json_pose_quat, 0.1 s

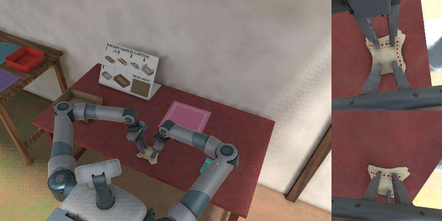R 553 59 816, -2 29 -96, -100 -8 0, 31. L 553 127 816, 1 -29 -96, -100 -4 0, 31. Base. Camera -333 -410 2158, 65 30 -70, 43 -90 2
{"right": {"position": [0.553, 0.059, 0.816], "rotation": [0.099, -0.728, 0.670, 0.108], "gripper": 0.031}, "left": {"position": [0.553, 0.127, 0.816], "rotation": [0.101, 0.713, -0.685, 0.107], "gripper": 0.031}, "base": [0.000, 0.000, 0.000]}

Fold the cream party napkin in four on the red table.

{"right": {"position": [0.553, 0.058, 0.803], "rotation": [0.094, -0.727, 0.671, 0.112], "gripper": 0.034}, "left": {"position": [0.553, 0.127, 0.803], "rotation": [0.106, 0.713, -0.685, 0.106], "gripper": 0.034}}
